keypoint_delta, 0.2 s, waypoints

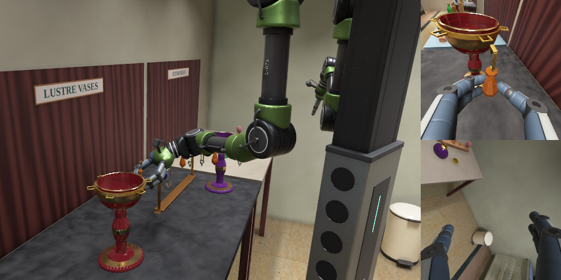R 553 221 1629, 21 50 84, 41 -83 39, 126, tips 0 -75 146, 12 74 147, -12 74 147. L -199 429 984, -50 50 -71, -83 -3 56, 20, tips 0 18 145, 12 -17 146, -12 -20 147. Base. Camera 1395, 2 27 96, 100 -6 0

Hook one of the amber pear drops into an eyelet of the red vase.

R499499500502501499501501499i500500500m500500500 L467503491546505470526502494t500488496i500508497m500513496 B500500500
